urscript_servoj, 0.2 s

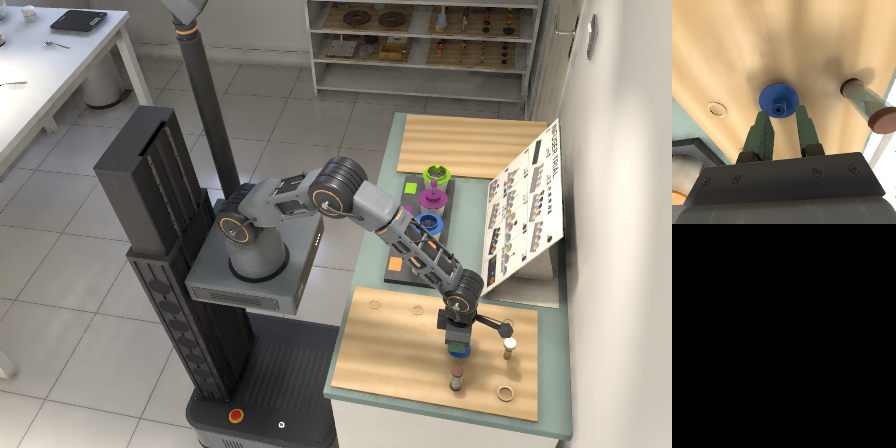R joints 13 48 84 0 48 -14, 578 -125 61, 0 -1 -100, 1 -100 1, 30. Torso joints 480. Base. Camera 566 -885 1268, -21 65 -73, 97 23 -8
servoj([0.2355, 0.8417, 1.4574, -0.0069, 0.8384, -0.2372])
rq_move(175)
set_torso([0.480])
set_base([0.000, 0.000, 0.0000])

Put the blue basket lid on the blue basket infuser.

servoj([0.2269, 0.8702, 1.4248, -0.0074, 0.8425, -0.2282])
